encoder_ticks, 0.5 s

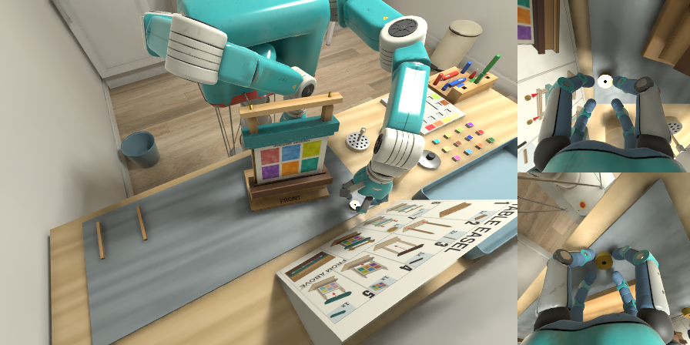R joints 114 20 -104 111 101 -55 100, 314 11 38, 1 0 -100, 100 9 1, 38, tips 0 -26 123, 26 0 123, 0 26 123, -26 0 123. L joints 98 19 -94 45 -71 79 -87, 591 75 66, -1 0 -100, -64 -77 1, 39, tips 0 26 123, 26 0 123, 0 -26 123, -26 0 123. Torso joints 372. Base. Camera 772 -273 646, -52 19 -83, 37 93 -2
3346,2280,867,3306,3195,1424,3190,38,0,-26,123,26,0,123,0,26,123,-26,0,123,3162,2266,974,2558,1245,2951,1053,39,0,26,123,26,0,123,0,-26,123,-26,0,123,372,0,0,2048

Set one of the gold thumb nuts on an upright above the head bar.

3333,2269,855,3301,3175,1435,3200,38,0,-26,123,26,0,123,0,26,123,-26,0,123,3162,2266,974,2558,1245,2951,1053,39,0,27,123,27,0,123,0,-26,123,-25,0,123,372,0,0,2048
